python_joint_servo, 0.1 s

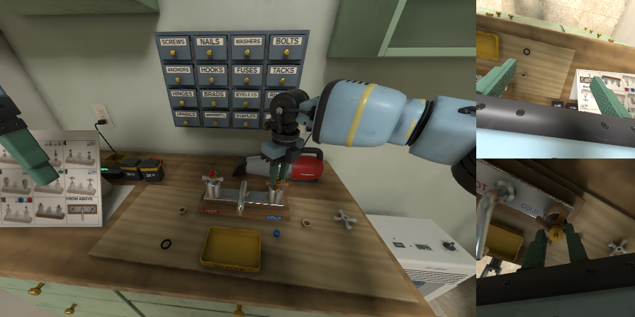R joints 134 12 -105 70 -68 87 15, 574 -61 149, 0 0 -100, 64 -77 1, 28. L joints 23 122 36 115 135 -102 42, 321 345 322, 0 0 -100, 0 100 0, 110. Torso joints 431. Base. Head 7 32. Camera 190 11 452, 84 11 -54, 12 -99 0
right.servo_j([2.337, 0.212, -1.834, 1.216, -1.194, 1.523, 0.257])
right.gripper.move(0.028)
left.servo_j([0.396, 2.130, 0.631, 2.016, 2.349, -1.779, 0.725])
left.gripper.move(0.110)
torso.move(0.431)
base.move(0.000, 0.000, 0.000)
head.move(0.125, 0.567)

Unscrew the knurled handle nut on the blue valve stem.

right.servo_j([2.371, 0.200, -1.886, 1.209, -1.144, 1.500, 0.729])
left.servo_j([0.400, 2.132, 0.633, 2.012, 2.351, -1.783, 0.724])
torso.move(0.430)
